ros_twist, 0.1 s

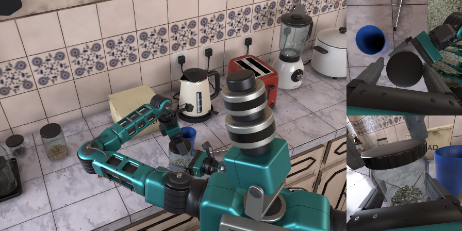R 410 355 58, 17 97 -18, 98 -18 0, 90. L 412 344 145, 17 -25 -95, -84 -54 -1, 94. Camera -541 2 1060, 74 28 -61, 33 -94 -4

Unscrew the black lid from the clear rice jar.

right_twist: {linear: {x: 0.000, y: 0.000, z: 0.000}, angular: {x: 0.00, y: 0.00, z: 0.00}}
right_gripper: {position: 0.080}
left_twist: {linear: {x: -0.006, y: 0.000, z: 0.003}, angular: {x: 0.56, y: 0.15, z: -1.58}}
left_gripper: {position: 0.094}
